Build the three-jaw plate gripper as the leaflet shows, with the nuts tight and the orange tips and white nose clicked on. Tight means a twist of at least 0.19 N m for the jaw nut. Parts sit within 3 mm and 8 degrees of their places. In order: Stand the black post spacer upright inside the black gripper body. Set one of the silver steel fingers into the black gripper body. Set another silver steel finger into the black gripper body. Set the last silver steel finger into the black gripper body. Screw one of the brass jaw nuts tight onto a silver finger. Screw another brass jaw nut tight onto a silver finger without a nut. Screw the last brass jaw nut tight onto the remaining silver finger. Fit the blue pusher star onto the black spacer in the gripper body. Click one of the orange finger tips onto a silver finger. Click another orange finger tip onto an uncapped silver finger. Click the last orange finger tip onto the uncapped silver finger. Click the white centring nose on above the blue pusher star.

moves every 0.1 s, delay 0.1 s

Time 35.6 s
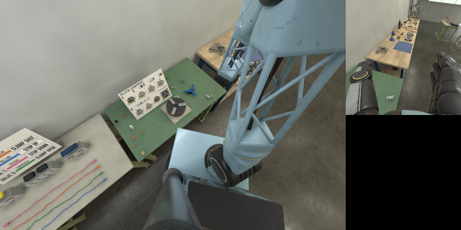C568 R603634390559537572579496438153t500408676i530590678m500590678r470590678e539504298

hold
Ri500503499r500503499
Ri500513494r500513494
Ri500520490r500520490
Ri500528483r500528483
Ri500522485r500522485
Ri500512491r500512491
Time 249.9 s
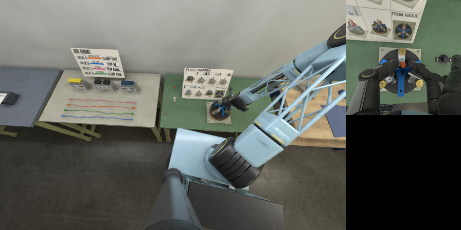C568 R611722368511589545599492491024t500476676i530621660m500522678r470620660e631550324

R500494500t500505500i500502498m500495500
R500494500m500495500
R500495500t500505500m500495500
Rt500505500m500495500
Rt500505500m500495500
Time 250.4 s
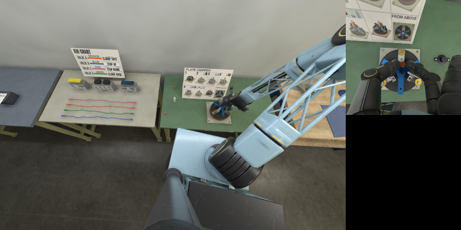C568 R611720368511589545599492491012t500481676i530621660m500516678r470624657e629547322

R500503500t500505500m500495500
R499505500t500505500m500495500
R499506500t500505500m500495500
R500506500t500501500m500498499
R500507499t500503498i500502498m500492496r500498502
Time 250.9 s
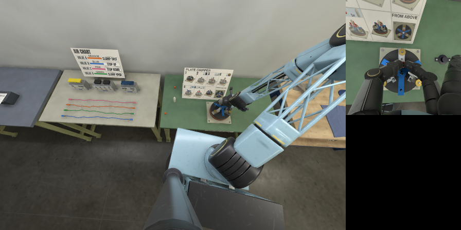C568 R610721368511589545599492491000t500487676i530621660m500511679r470624657e630549323

R501509500i500501499r500496503
R501511500i500500499m500492497r500496504
R500500500500500500500i500501499r500496504
Ri500501499r500496504
Rm500493498
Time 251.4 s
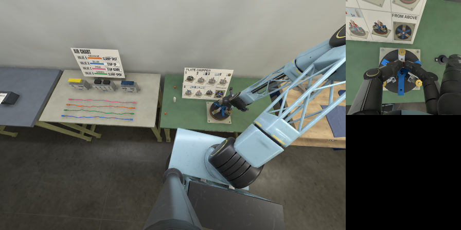C568 R611721368511588546599492492000t500487674i530617664m500510677r470620661e630549323

Rt500503499m500492497r500499501
R500502500t500504499i500502498m500491497r500501499
Rt500505499m500490496r500500499
R500500499i500502498m500489495
R500493499t500506498i500503498m500488495r500500499
R500486500i500505496r500505496
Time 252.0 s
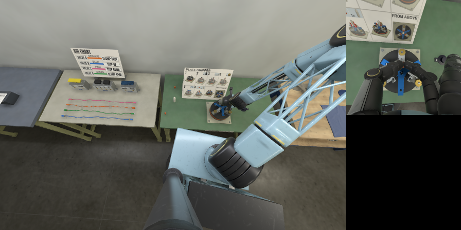C568 R611721368511588546599492492000t500488675i530614666m500510677r470615666e630549322

R499484500t500500499m500495497r500505496
R499489500t500491501i500508493m500508500
Rt500485501i500509492m500516501r500505496
R501499501i500509492m500516502
Ri500505496r500505496
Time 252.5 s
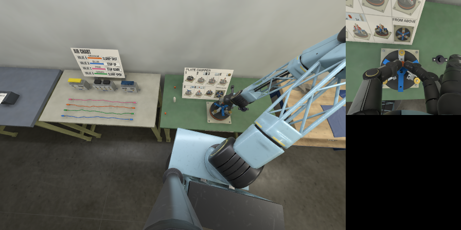C568 R610716368511588545599492491008t500483675i530618662m500514677r470615665e628543319

Ri500505496r500505496
R498499500r500505496
R491499499t500499500r500505496
R480498498r500504496
R465500497500499500500r500503497
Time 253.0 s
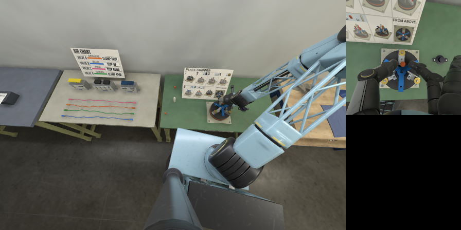C568 R609715368511588545599492492027t500474676i530623658m500524678r470622660e627543320

R453503496
R446506495499499500500
R444507495
R443508495500499500500
R444508494500499500500
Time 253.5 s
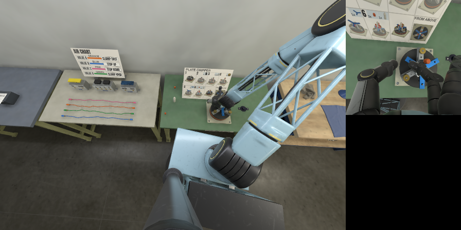C568 R586717366510589545599492493028t500474676i530623658m500524678r470624657e615546333

R444508495500498501500
R444509495
R444510495
R444510495500499500500
R444510495500498500500
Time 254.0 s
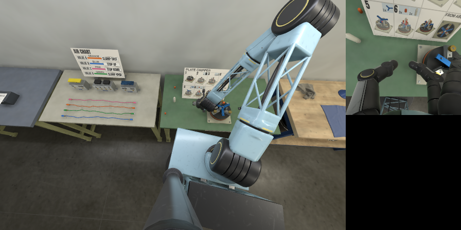C568 R557721364509589545600493495028t500474676i530623658m500524678r470624657e597556350

R445511494
R445512495500498501500
R446514495
R446515495499498501500
R446516495
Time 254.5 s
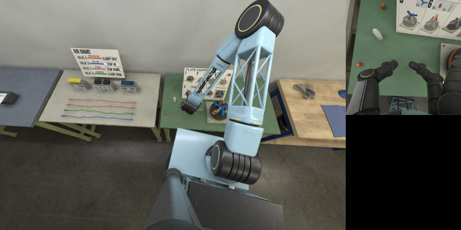C568 R529727362507589545600493498028t500474676i530623658m500524678r470624657e574567362

R446517495500498500500
R447519495500498500500
R448520495500498501500
R450522495500498501500
R455523496500498501500
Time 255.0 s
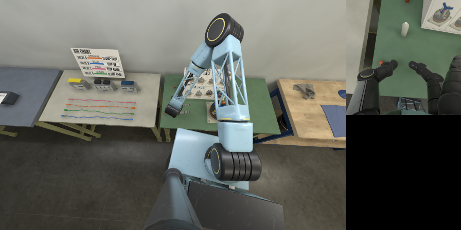C568 R501737360505589545600494501028t500474676i530623658m500524678r470624657e550581369

R461524497
R472524497500499501500
R482522498
R491517499
R498511500500499500500e499513502
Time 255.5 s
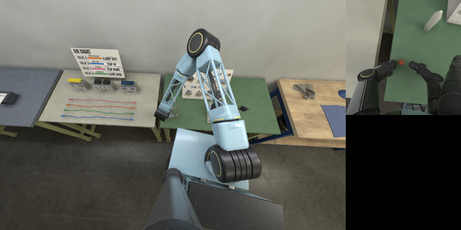C568 R484749359504589545600494503028t500474676i530623658m500524678r470624657e535595371

R501506500
hold
hold
hold
hold
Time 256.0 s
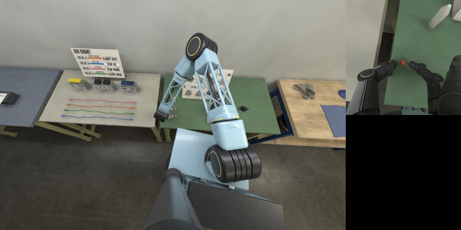C568 R483752359504589545600494503028t500474676i530623658m500524678r470624657e534599371

R500500501
R501501503500500501500
R501503504
R501505503
R500506501
R500506500
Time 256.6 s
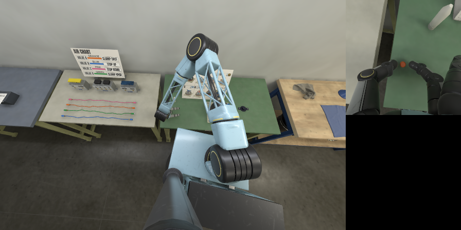C568 R483754360503589545600495504028t500474676i530623658m500524678r470624657e535600372

R501505500
R501505500
R500505499
R500504499
R500503500
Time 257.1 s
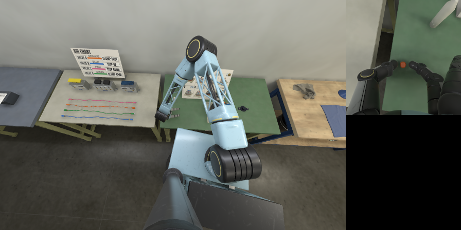C568 R483757360503589545600495503028t500474676i530623658m500524678r470624657e535602372

R501503500
R501504500
R500500500
hold
hold
hold
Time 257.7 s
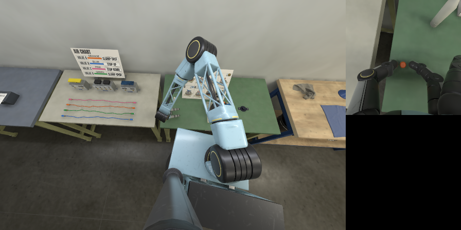C568 R483758360503589545600495503028t500474675i530623658m500524678r470624657e535604372

hold
Rt500499501
Rm500499500
Rt500503501m500496500
Rt500505500m500495500
Rt500505500m500495500
Rt500506500m500495500
Rt500505500m500495500
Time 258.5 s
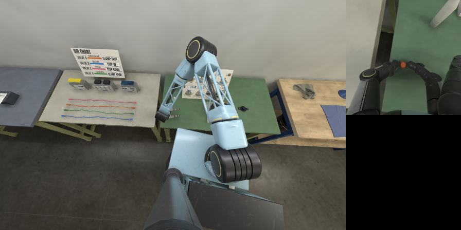C568 R483758360503589545600495504019t500478676i530623658m500519678r470624657e535603372

Rt500505500m500495500
Rt500502499i500501499m500496498
Rt500505498i500499501m500491496r500496504
Rt500509496i500495504m500486494r500493506
Rt500507497i500491507m500490496r500493506
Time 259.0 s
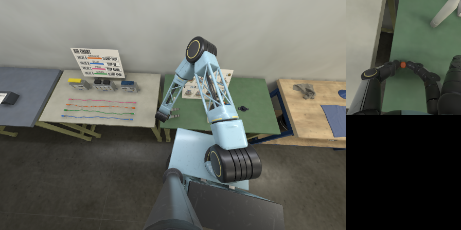C568 R483757360503589545600495503013t500480676i530622659m500517678r470623658e535603372

Rt500504498i500491507m500495498r500492506
Ri500492506r500492506
Ri500493505m500494498r500492506
Ri500496503r500492505
hold
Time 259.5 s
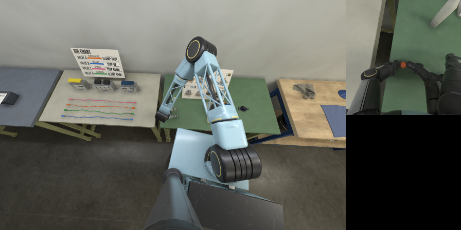C568 R483758360503589545600495503014t500480675i530610669m500517678r470611668e535603372

R502493500
R504484502i500501499r500496502
R514478508500501500500
R528478517
R540479523500502500500i500498501m500493498r500498501
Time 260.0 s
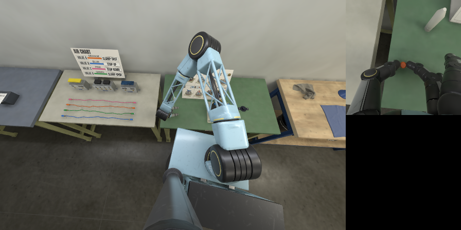C568 R487751362503589545600495503014t500480675i530610669m500517678r470604672e538598372

R546481526500502500500i500497502r500498501
R547483525500502500500i500496502
R548484523500502499500
R549484520500503499500i500498501m500494498
R550483518i500497502
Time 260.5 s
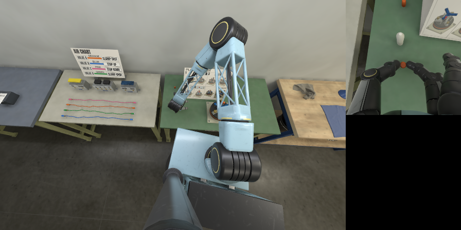C568 R511742374505589545600495499013t500480675i530605671m500517678r470602673e558583370

R552483514500502500500
R552483511500502500500
R553483508500503499500
R553482505500503499500
R552482501500503500500
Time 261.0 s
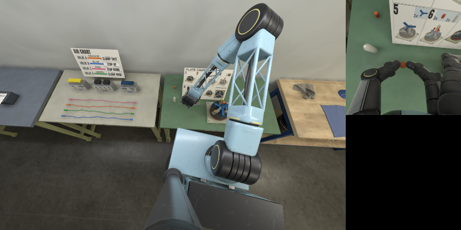C568 R537733380508589545600494495014t500480675i530603673m500517678r470602673e579569362

R553483498
R553483495500502499500
R553483492500502499500
R552483489500503499500
R552484485500503500500
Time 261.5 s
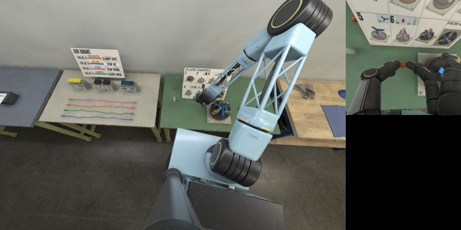C568 R565724377510589544599494491013t500480675i530603673m500517678r470602673e598556350

R551484483
R550485481500502500500
R549485479500502500500
R548485477500502500500t500503499i500500499
R547485475500502499500
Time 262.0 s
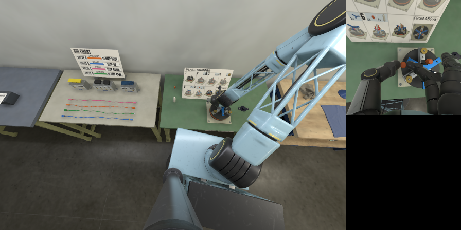C568 R590716367511589544599494487013t500480675i530603673m500517678r470602673e616546332

R546486472500502499500
R543489473500502500500
R540495474500502500500t500504499m500493497
R531505480t500503499i500499501
R519514488500501500500t500504499
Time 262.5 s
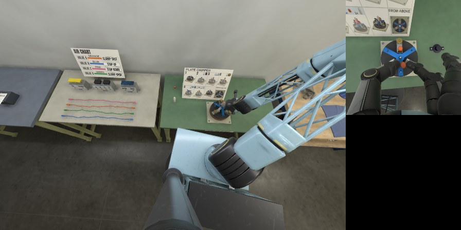C568 R612711354514589544598493484013t500480676i530603672m500517678r470602673e629538312

R508517496
R503514499t500504499m500494498
R500509499e507510503
Ri500501500e504505501
hold
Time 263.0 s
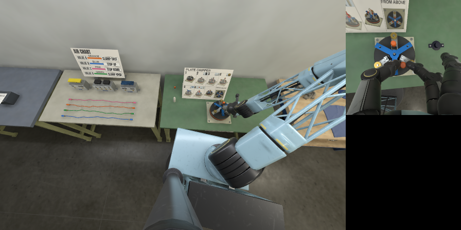C568 R616718351514589544598493483014t500480676i530602673m500516678r470602673e637545311

hold
hold
R500500501
R500501503
R500502505
R500502506
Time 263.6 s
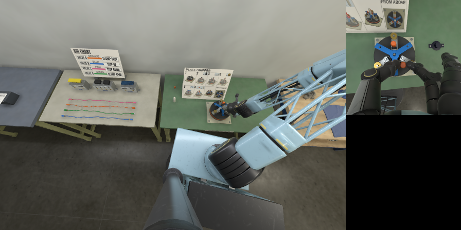C568 R615718352514589544598493483014t500480676i530603673m500517678r470602673e637546311

R501502506
R501502505
R501502505
R500502505
R500502506
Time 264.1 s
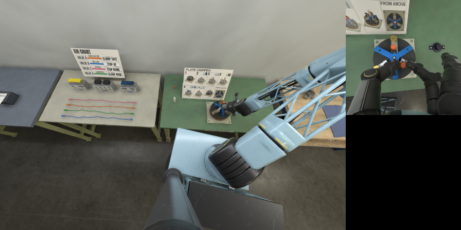C568 R616719355514589544598493483014t500480676i530603673m500517678r470602673e637547313

R500502506
R501502504
R500503502
R500503500
R500503500
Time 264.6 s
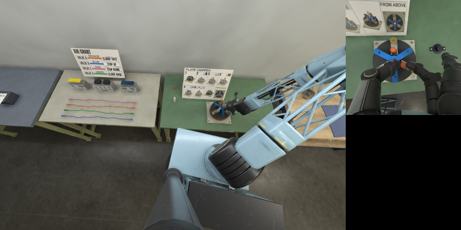C568 R616720357514589544598493483014t500480676i530603673m500517678r470602673e637548315

R500503500
R500503500
R500503500
R500503500
R500503500
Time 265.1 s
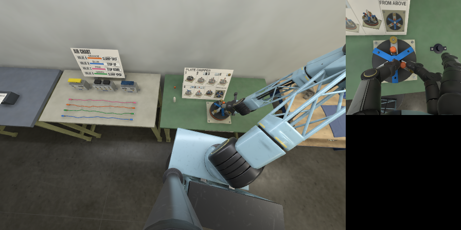C568 R616722357514589544598493483014t500480676i530603673m500517678r470602673e637550315

R500504500
R500504500
R500504500
R500503500
hold
